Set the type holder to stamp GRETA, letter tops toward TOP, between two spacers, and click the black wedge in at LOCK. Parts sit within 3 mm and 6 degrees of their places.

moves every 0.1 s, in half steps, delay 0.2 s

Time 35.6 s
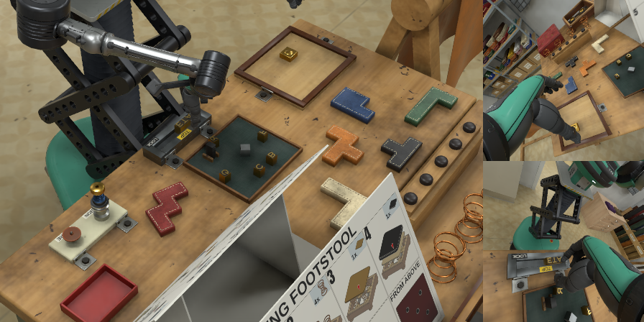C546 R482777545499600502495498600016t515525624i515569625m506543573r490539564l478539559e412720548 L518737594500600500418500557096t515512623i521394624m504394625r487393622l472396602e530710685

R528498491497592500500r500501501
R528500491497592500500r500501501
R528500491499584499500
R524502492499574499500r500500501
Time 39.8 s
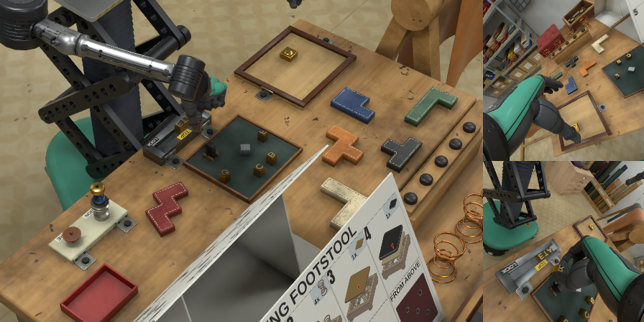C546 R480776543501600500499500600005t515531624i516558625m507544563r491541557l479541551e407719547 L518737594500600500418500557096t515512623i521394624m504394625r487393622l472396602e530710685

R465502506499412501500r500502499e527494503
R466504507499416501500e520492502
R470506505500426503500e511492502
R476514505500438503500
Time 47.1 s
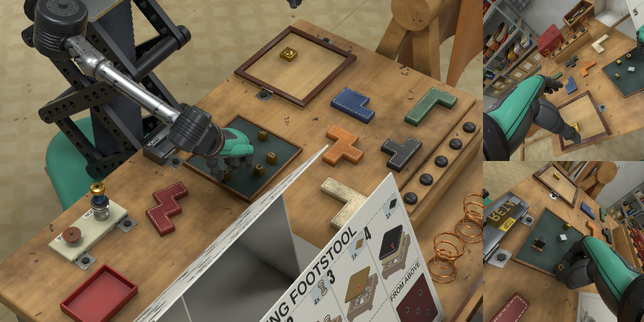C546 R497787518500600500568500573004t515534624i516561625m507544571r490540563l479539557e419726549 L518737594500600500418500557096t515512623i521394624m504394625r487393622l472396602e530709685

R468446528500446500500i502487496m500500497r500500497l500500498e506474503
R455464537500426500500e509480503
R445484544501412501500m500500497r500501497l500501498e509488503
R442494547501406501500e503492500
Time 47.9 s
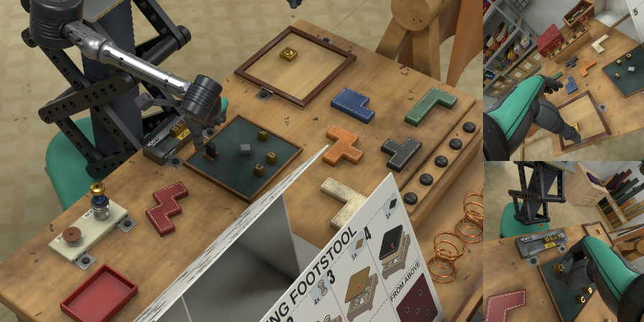C546 R481776530500600499485501599004t515534624i516560625m507544564r490541557l479541552e418719549 L518737594500600500418500557096t515512623i521394624m504394625r487393622l472396602e530709685

R449506540503418503500
R457514534503432503500e479494497
R470520524501452501500
R485522513501476501500
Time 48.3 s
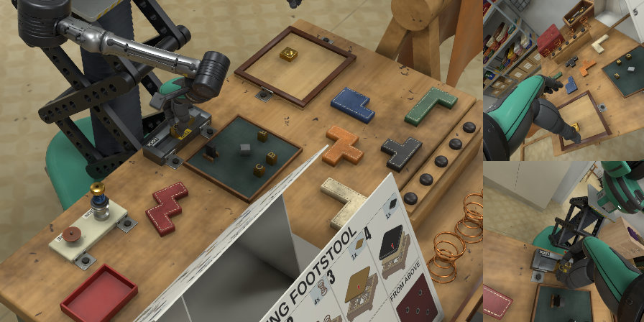C546 R470777539500600500431500573004t515534624i516560625m507545563r490543556l478542551e412719548 L518737594500600500418500557096t515512623i521394624m504394625r487393622l472396602e530710685

R495518506501492501500
R499510501
hold
hold
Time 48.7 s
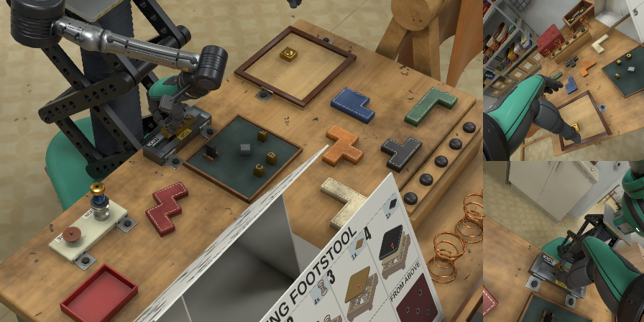C546 R467781541499600500421499561004t515534624i516560625m507545563r490543556l478542551e411719548 L518737594500600500418500557096t515512623i521394624m504394625r487393622l472396602e530710685

hold
R503504503
R504508504
R504510504501500501500
R503508503
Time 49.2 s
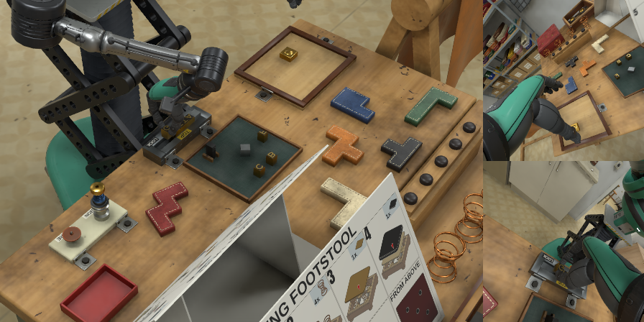C546 R467782541499600500421499561004t515534624i516560625m507545563r490543556l478542551e412720548 L518737594500600500418500557096t515512623i521394624m504394625r487393622l472396602e530710685

R503506503
R500506503
R502504504
hold
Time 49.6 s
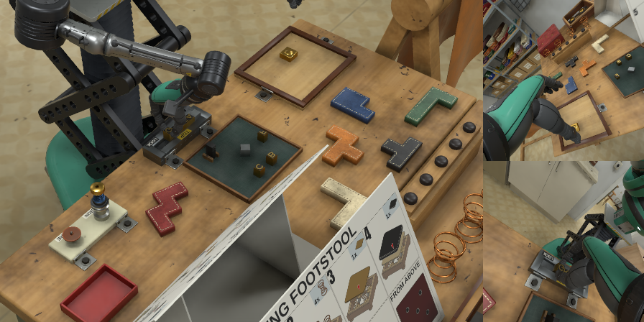C546 R468784542498600501421498561004t515534624i516560625m507545563r490543556l478542551e413720548 L518737594500600500418500557096t515512623i521394624m504394625r487393622l472396602e530710685

hold
hold
R500504500t500506498i501494498
R500506500t499500500i500499500
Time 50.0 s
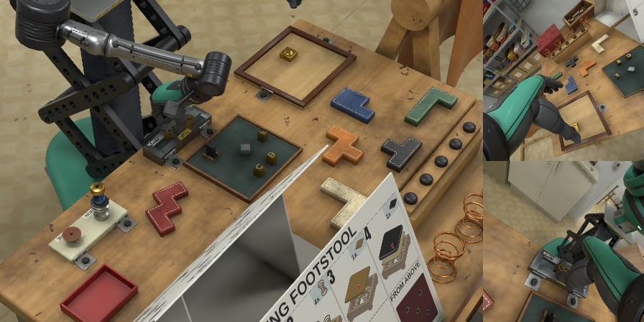C546 R468784542498600501421498561004t515534624i516560625m507545563r490543556l478542551e413721548 L518737594500600500418500557096t515512623i521394624m504394625r487393622l472396602e530710685

Rt500499500i500501500
Rt500499500i500502500
R499500501t501498500i500502500
R499498501t501497500i500503500
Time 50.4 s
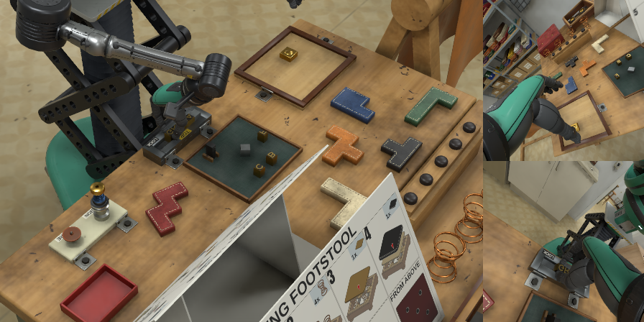C546 R468785542498600501421498561007t515532624i515562625m507545563r490543556l478542551e413721548 L518737594500600500418500557096t515512623i521394624m504394625r487393622l472396602e530710685

R500488500500502500500t500495500i499504500m500499504r500499504l500499503
R503474500500506500500i500504500
R510466498500528500500t500497500m499499505r500498507l501498506
R517468497500554500500t500498500l500499503e494490500
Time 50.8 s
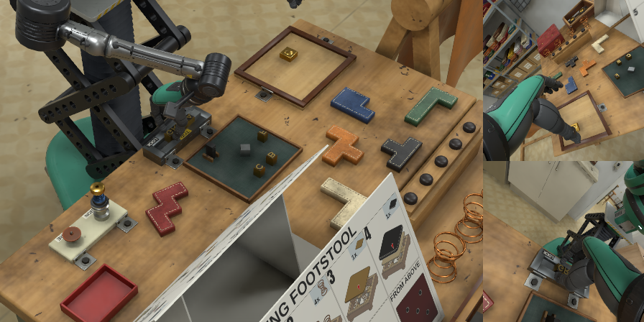C546 R468784542498600501421498561012t515528624i515566625m507544565r490542558l478541552e413720548 L518737594500600500418500557096t515512623i521394624m504394625r487393622l472396602e530710685

R524478495500576500500i500501500m500498505r500500503l500500503e490494499
R527486495500586500500m500498504r500500502l500500502e484500496
R530494495500590500500m500499504r500500502e470506497
R530494495501590499500e463504496
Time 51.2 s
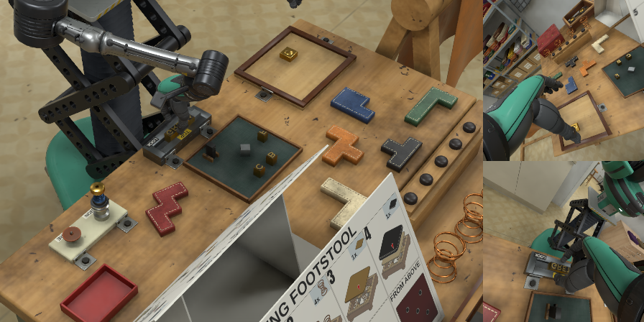C546 R472778542499600501451499587015t515526624i515568625m506542570r490541563l478540557e411719548 L518737594500600500418500557096t515512623i521394624m504394625r487393622l472396602e530710685

R528496493501590499500r500500502l500500501e455504496
R527496495501590499500m500501501r500499501e449504496
R528498496500590500500m500501501e443502499
R530498495500590500500m500501501e436498504
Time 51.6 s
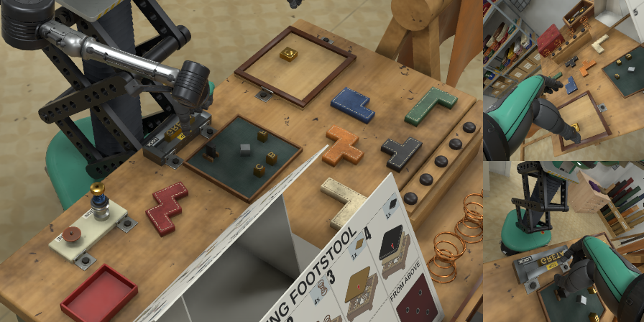C546 R479778540499600502520498598015t515526624i515569625m506542573r490541566l478540558e403720547 L518737594500600500418500557096t515512623i521394624m504394625r487393622l472396602e530710685

R530498495500590500500m500501501l501499501
R528498496500590497500m500501501
R530498498500590497500
R530500498499590499500
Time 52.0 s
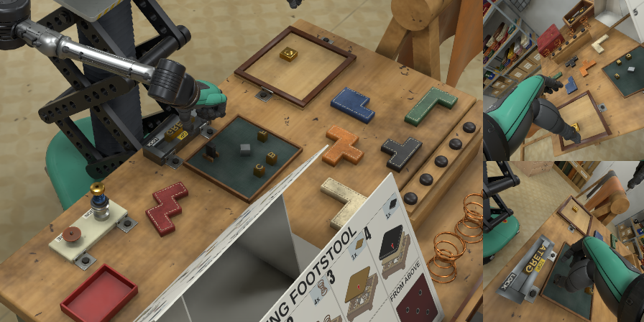C546 R484777539499600502568499573016t515526624i515569625m506543574r490540566l479539559e392720548 L518737594500600500418500557096t515512623i521394624m504394625r487393622l472396602e530710685

R530500498500590500500
R530498498499590499500e476488505
R528498499499588499500
R530498500499586499500
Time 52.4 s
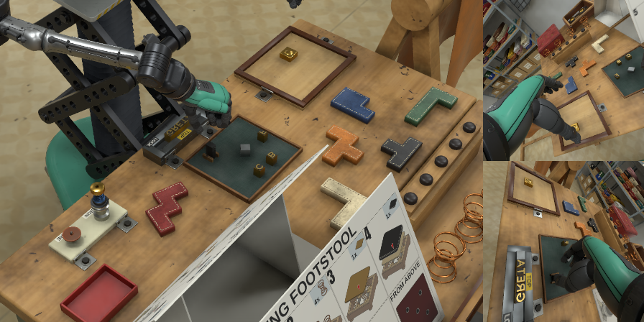C546 R490777538500600502598500519016t515526624i515569625m506544574r490540566l479539560e385720549 L518737594500600500418500557096t515512623i521394624m504394625r487393622l472396602e530709685

R531502499500586500500
R532502497499588501500
R531502496499590501500e565476492
R531500496497590503500
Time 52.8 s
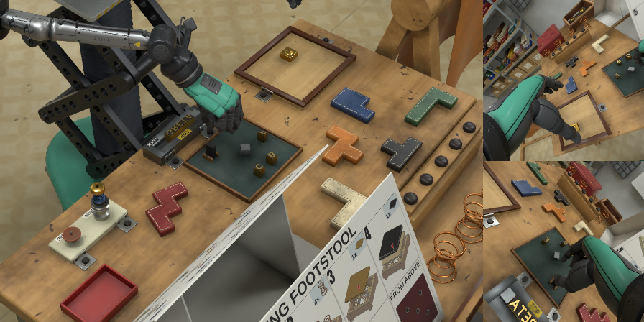C546 R497778537501600501588500452016t515526624i515569625m506544574r490540566l479539560e390717549 L518737594500600500418500557096t515512623i521394624m504394625r487393622l472396602e530709685

R531500496497590503500
R531500496497590503500
R528506496497582503500
R524508498497572503500e594494516
